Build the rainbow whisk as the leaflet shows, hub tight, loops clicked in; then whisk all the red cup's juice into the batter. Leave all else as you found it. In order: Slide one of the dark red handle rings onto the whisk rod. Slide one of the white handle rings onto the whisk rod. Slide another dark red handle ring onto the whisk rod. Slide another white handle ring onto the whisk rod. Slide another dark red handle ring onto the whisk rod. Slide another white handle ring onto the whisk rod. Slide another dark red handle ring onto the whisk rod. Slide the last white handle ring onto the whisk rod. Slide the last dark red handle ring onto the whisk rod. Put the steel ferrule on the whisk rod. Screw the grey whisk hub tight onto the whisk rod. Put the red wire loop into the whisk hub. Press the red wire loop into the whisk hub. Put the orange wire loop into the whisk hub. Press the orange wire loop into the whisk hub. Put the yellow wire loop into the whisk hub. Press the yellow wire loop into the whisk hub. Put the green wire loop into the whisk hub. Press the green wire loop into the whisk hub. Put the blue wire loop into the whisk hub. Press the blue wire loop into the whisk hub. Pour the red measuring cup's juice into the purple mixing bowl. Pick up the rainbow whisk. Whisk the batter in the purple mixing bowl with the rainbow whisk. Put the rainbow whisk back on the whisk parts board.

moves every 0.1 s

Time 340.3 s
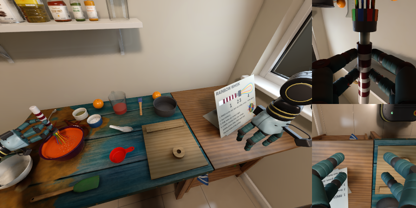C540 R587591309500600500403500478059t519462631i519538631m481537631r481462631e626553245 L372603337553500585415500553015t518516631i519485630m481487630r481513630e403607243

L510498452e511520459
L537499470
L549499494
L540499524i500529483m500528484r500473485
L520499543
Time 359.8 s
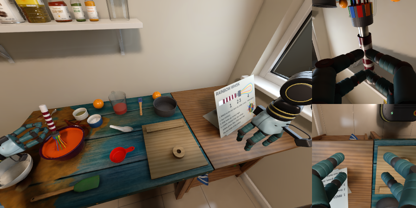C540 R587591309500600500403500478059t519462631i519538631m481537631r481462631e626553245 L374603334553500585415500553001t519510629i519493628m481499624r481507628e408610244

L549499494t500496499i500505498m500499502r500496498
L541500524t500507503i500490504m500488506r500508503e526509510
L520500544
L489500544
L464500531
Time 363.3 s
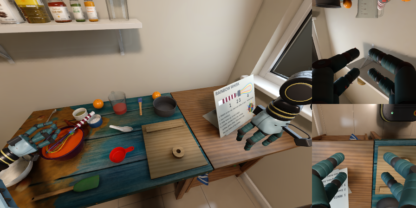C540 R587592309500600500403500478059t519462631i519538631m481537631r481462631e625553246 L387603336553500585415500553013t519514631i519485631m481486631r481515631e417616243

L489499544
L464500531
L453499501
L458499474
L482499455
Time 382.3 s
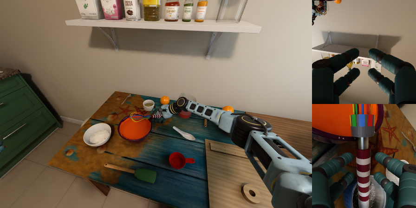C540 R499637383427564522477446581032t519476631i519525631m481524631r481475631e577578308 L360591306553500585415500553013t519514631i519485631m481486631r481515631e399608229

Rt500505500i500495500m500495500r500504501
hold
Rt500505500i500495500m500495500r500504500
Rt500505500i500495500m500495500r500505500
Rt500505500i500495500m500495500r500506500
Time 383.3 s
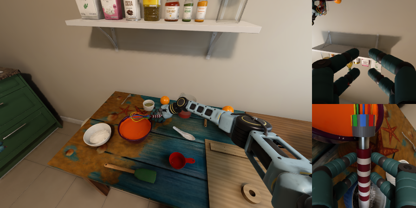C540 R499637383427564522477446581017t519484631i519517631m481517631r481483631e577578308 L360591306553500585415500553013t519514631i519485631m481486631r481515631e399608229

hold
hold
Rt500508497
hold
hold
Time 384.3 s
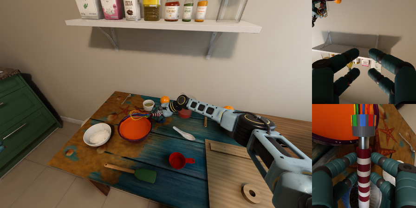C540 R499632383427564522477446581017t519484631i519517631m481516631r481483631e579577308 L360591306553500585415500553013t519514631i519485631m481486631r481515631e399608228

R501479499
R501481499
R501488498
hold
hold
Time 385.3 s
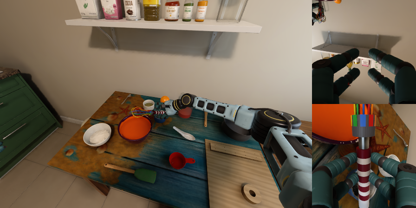C540 R505625379431566531483444581017t519484631i519517631m481512629r481486629e589570306 L360591306553500585415500553013t519514631i519485631m481486631r481515631e399608228

R542489466504514496500i500487495m500494498r500506498
R544491463503515496500i500488496m500493498r500507498
R546494461501515495500t500509497i500487495m500497499r500503499
R548498461499514494500t500508497i500488496m500498499r500503499
R550501460498514493500
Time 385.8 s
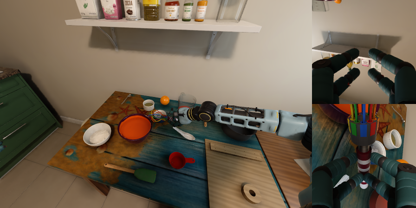C540 R526622363446569547497442581016t519484631i519516631m481507628r481492628e609560291 L360590306553500585415500553013t519514631i519485631m481486631r481515631e399608229

R551503461498514493500
R552504460498513493500
R552504460497513493500
R552504460497513492500
R552505461497514492500
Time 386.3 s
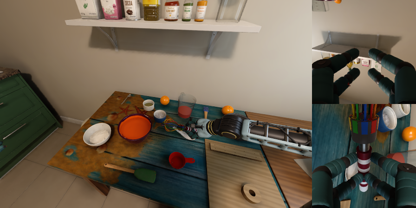C540 R548624345464576554508444583016t519484631i519516631m481508628r481492628e622558269 L360590306553500585415500553013t519514631i519485631m481486631r481515631e399608229

R552506461496513492500
R552506462495513493500
R552507463494512493500e506491448
R552507465492510493500e501490452
R552509468490509494500e498491458
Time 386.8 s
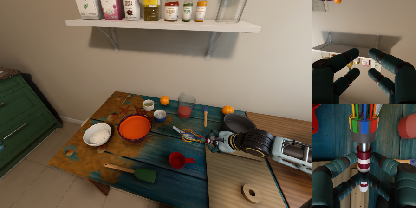C540 R571627329481583553518450585016t519484631i519516631m481508628r481492628e625554246 L360591307553500585415500553013t519514631i519485631m481486631r481515631e399608229

R551510470487507494500
R551511472485506495500
R551511474484505496500
R550512475483504497500
R549512476482503497500
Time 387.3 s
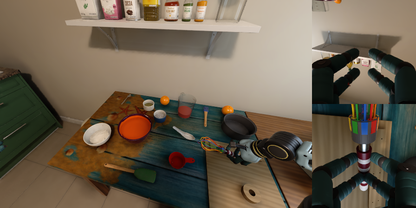C540 R593632317490594534523469592016t519484631i519516631m481507627r481493627e624548234 L360590307553500585415500553013t519514631i519485631m481486631r481515631e399608229

R548513477481503498500e500496499
R546514479481503498500e501500505
R538517484483502499500
R529520488485501499500
R520521493488500500500
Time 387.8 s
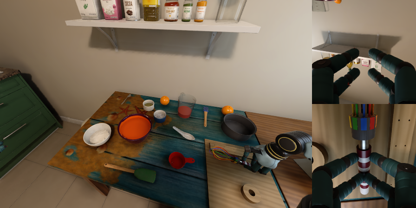C540 R610640309492599509526493596011t519486630i519514630m481507627r481493627e624548237 L360591307553500585415500553013t519514631i519485631m481486631r481515631e399608229

R514520496491500500500t500508498i500487495m500498500r500502500
R508514498494500500500t500505499i500493497m500497499r500503499
Ri500496499m500496499r500504499
R501501499t500499503i500503504m500502504r500498504
Rt500500503
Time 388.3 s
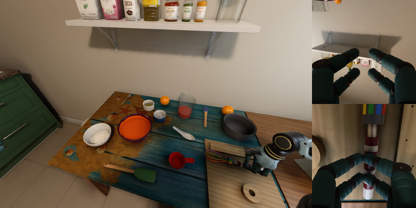C540 R613644308492600502526500597000t519491630i519507629m481506629r481492630e625549243 L360591307553500585415500553013t519514631i519485631m481486631r481515631e399608229

Rt500501502i500501503m500501503r500500502
Rt500505500i500498501m500499501r500504500
R501500500t500502499i500501500m500501500r500502499
Rt500505498i500495498m500495498r500507497
Rt500508496i500490495m500490496r500512495
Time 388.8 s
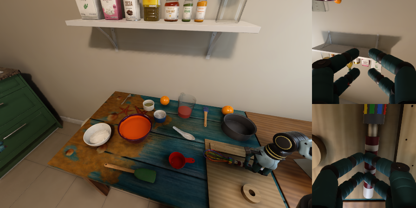C540 R613644308492600502526500597000t519494631i519506630m481506630r481493631e625549243 L360591307553500585415500553013t519514631i519485631m481486631r481515631e399608229

Rt500509496i500488495m500489495r500513494
hold
Rt500507497i500490496m500491496r500511495
R500496499t500502499i500497499m500498499r500504498
R500490499
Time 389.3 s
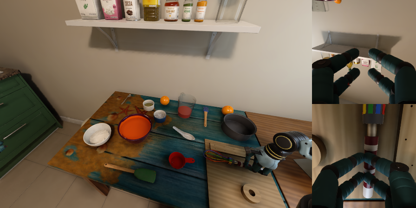C540 R613644308492600502526500597000t519494631i519506631m481506630r481493631e625549242 L360591307553500585415500553013t519514631i519485631m481486631r481515631e399608229

R500485499t500502499i500497498m500498499r500503498
R500483499i500497498
R500486499t500502499
hold
R500497499
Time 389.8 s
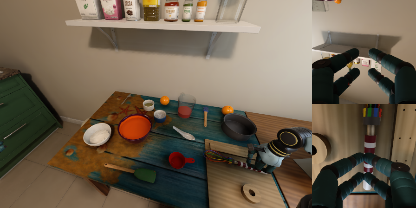C540 R613638308492600502526500597000t519494631i519507630m481506630r481493630e625548240 L360591307553500585415500553013t519514631i519485631m481486631r481515631e399608229

Ri500497499
hold
hold
hold
hold
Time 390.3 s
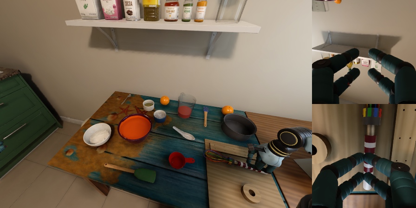C540 R613638308492600502526500597000t519494631i519507630m481506630r481493630e625548240 L360591307553500585415500553013t519514631i519485631m481486631r481515631e399608229

R499500499
hold
hold
hold
R499488499t500501499i500498499m500498499r500503499 Lt500508500i500492500m500492500r500508500
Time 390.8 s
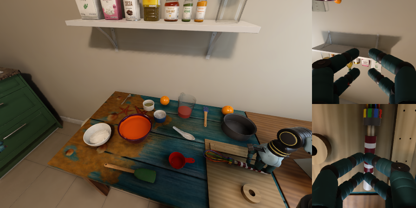C540 R612638308492600502526500597000t519494631i519507630m481506630r481493630e624548240 L360591307553500585415500553013t519515631i519485631m481485631r481515631e399608229

R496477500t500492501i500507501m500508501r500494501 Lt500520500i500480500m500480500r500520500
R482471503500500499500t500477502i500523502m500523502r500478502 Lt500522500i500478500m500478500r500522500
R466472508499500498500t500470501i500531501m500531501r500469501
R453475511499500497500t500476499
R447478513499500497500
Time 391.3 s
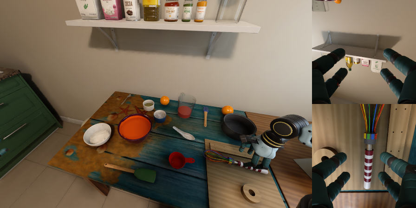C540 R600626311495600501526500597055t519464632i519535632m481535632r481465632e624547241 L360591307553500585415500553058t519537631i519463631m481463631r481537631e399608229

R445480513i500506499r500494499
R445480514500500498500 Lm500499500
R445480513499499498500t500501500
R447481513499499497500t500501500
R455484510
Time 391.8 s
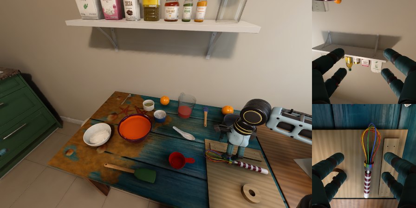C540 R576618318499600500525500597060t519462631i519539631m481538631r481462631e625551257 L360591307553500585415500553059t519538631i519462631m481463631r481538631e399608229

R465488508500500499500
R479493504
hold
R499499500500500500500
R501499499
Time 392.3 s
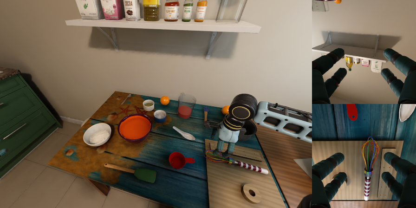C540 R569615319500600500525500597060t519462631i519539631m481538631r481462631e623554266 L360591306553500585415500553059t519538631i519462631m481462631r481538631e399608229

hold
hold
R500500499
hold
hold
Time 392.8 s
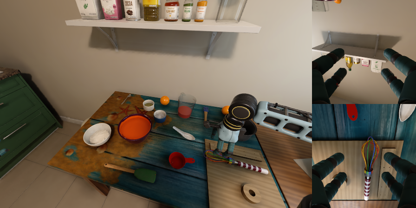C540 R569615319500600500525500597060t519462631i519539631m481538631r481462631e623554266 L360591307553500585415500553059t519538631i519462631m481462631r481538631e399608229

hold
hold
hold
hold
hold
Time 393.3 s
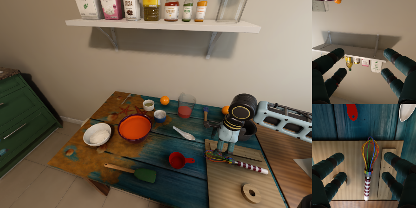C540 R569615319500600500525500597060t519462631i519539631m481538631r481462631e623554266 L360591307553500585415500553059t519538631i519462631m481462631r481538631e399608229

hold
hold
hold
hold
hold
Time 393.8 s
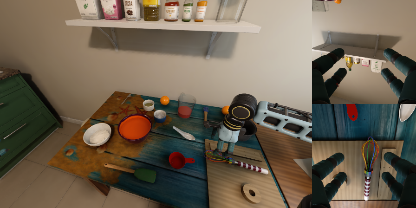C540 R569615319500600500525500597060t519462631i519539631m481538631r481462631e623554266 L360591307553500585415500553059t519538631i519462631m481462631r481538631e399608229

done
